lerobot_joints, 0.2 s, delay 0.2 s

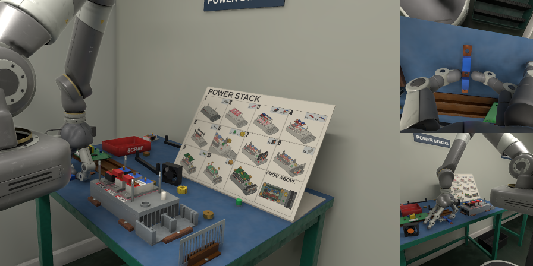R joints 1 40 38 128 -61 35 -12, 404 224 4, -1 0 -100, 15 99 0, 20, tips 0 -23 158, 30 124 157, 0 20 160, -30 124 157. Torso joints 747. Base. Camera -209 -564 391, 84 49 -24, 52 -85 6
{"j1.pos": 1.2, "j2.pos": 39.8, "j3.pos": 38.1, "j4.pos": 127.7, "j5.pos": -61.0, "j6.pos": 34.5, "j7.pos": -12.0, "grip.pos": 13, "thumb_x.pos": 0.0, "thumb_y.pos": -23.1, "thumb_z.pos": 157.7, "index_x.pos": 30.3, "index_y.pos": 124.2, "index_z.pos": 157.2, "middle_x.pos": 0.0, "middle_y.pos": 20.4, "middle_z.pos": 160.3, "ring_x.pos": -30.3, "ring_y.pos": 124.4, "ring_z.pos": 157.1, "t1.pos": 747.0, "forward.pos": 0.0, "left.pos": 0.0, "turn_left.pos": 0.0}

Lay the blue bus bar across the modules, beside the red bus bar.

{"j1.pos": 1.2, "j2.pos": 39.7, "j3.pos": 38.1, "j4.pos": 127.7, "j5.pos": -60.9, "j6.pos": 34.5, "j7.pos": -12.0, "grip.pos": 5, "thumb_x.pos": 0.0, "thumb_y.pos": -16.7, "thumb_z.pos": 157.7, "index_x.pos": 30.3, "index_y.pos": 123.9, "index_z.pos": 157.1, "middle_x.pos": 0.0, "middle_y.pos": 12.7, "middle_z.pos": 160.3, "ring_x.pos": -30.3, "ring_y.pos": 124.3, "ring_z.pos": 157.5, "t1.pos": 747.0, "forward.pos": -0.3, "left.pos": 0.0, "turn_left.pos": 0.0}
